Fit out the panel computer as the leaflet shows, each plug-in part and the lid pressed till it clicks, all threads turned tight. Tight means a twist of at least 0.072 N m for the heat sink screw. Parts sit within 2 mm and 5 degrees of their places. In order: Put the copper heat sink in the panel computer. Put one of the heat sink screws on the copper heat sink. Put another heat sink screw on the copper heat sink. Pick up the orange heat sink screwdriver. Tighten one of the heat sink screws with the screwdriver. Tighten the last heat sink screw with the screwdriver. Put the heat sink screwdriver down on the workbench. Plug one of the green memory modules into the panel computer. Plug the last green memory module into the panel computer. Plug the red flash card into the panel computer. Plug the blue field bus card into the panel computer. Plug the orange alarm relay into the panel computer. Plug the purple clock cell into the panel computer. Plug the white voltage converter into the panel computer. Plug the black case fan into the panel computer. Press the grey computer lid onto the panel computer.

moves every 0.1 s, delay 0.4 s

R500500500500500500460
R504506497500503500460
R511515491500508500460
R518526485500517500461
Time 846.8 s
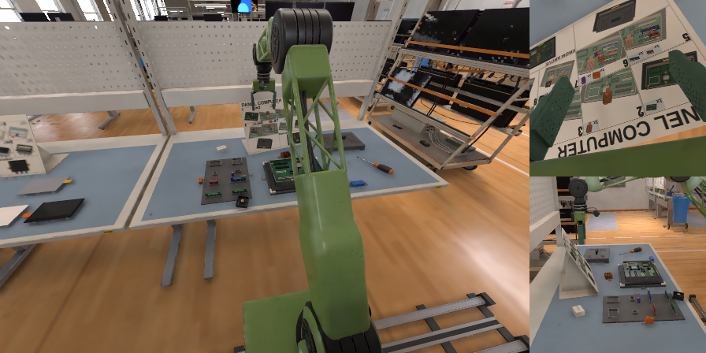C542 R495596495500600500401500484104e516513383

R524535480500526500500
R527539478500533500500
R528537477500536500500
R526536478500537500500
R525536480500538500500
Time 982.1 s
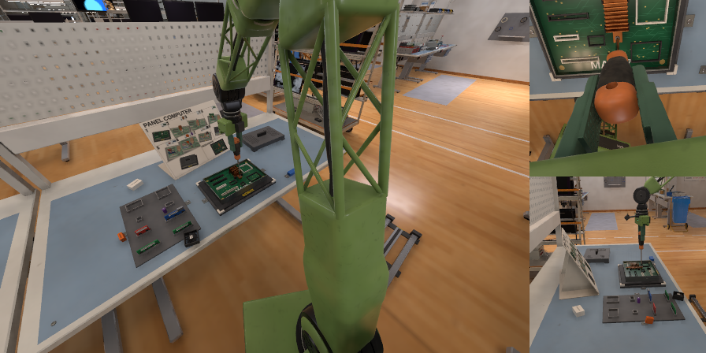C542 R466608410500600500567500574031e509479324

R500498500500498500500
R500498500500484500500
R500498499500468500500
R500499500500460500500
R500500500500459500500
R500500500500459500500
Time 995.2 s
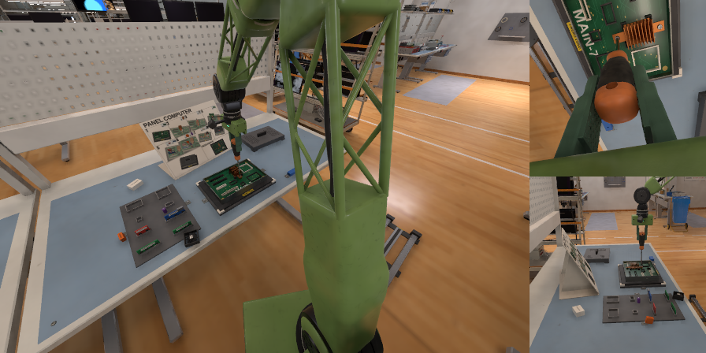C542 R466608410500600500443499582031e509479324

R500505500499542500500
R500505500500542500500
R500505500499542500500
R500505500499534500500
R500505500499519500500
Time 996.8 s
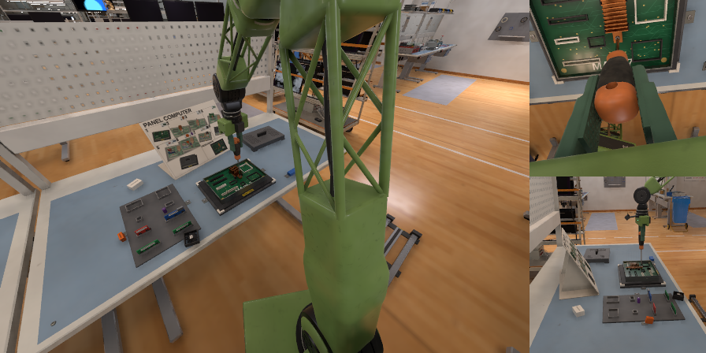C542 R466608410500600501563500578031e510479324

R500500500499459500500
R500500499500459500500
R500500499500459500500
R500500499500459500500
R500501500499459500500
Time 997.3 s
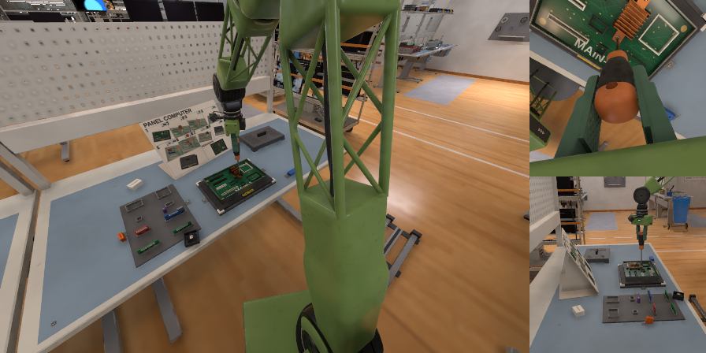C542 R466608410500600500492500600031e510479324

R500500500500459500500
R501499500500459500500
R500500500500459500500
R500500500500459500500
R500500500500459500500
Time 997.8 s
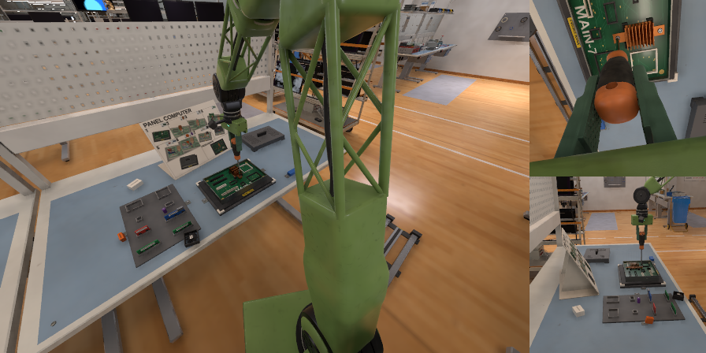C542 R466608409500600500425500566031e509479324

R501500500500459500500
R500500500500459500500
R500500500500459500500
R500500500500459499500
R500500500500459500500
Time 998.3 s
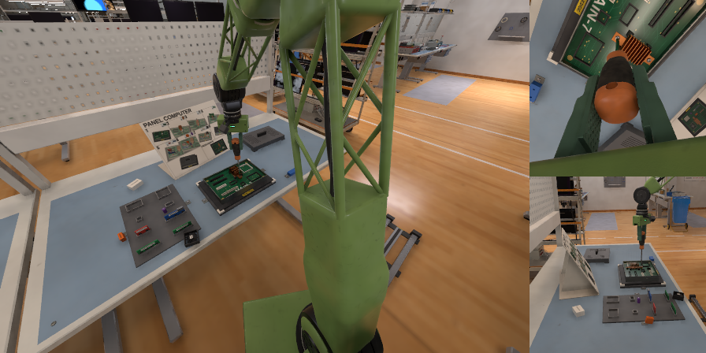C542 R466608409500600500400500495031e510479324

R500500500500459500500
R501500500500459500500
R500500500500459500500
R500500500500459500500
R500500501500459500500
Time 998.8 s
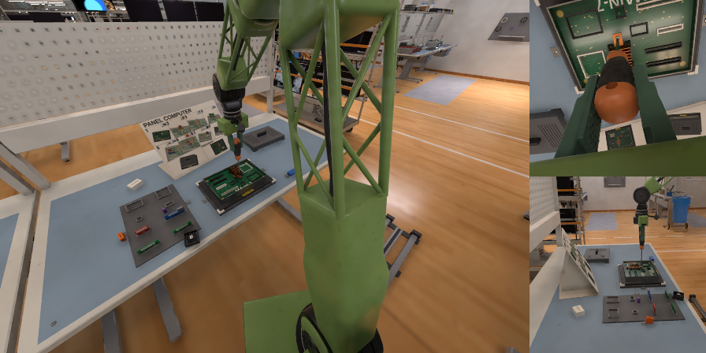C542 R467608409500600500432500427031e509479324

R500499500500459500500
R500499500500459500500
R500500500500459500500
R500500501500459500500
R500501500500464500500
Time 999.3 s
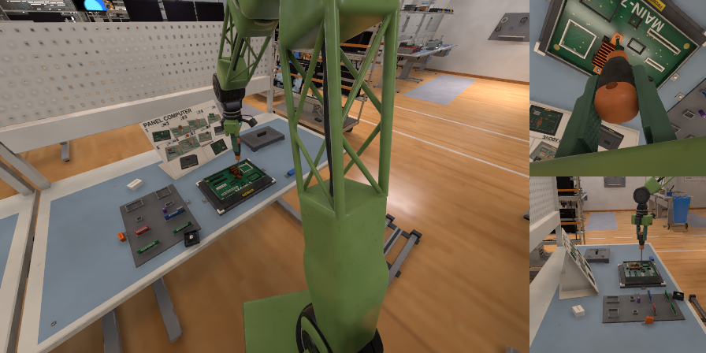C542 R467608410500600500502500400031e509479324

R500504500500480500500
R500506500500496500500
R500506500500508500500
R500506500500514500500
R500506500500510500500
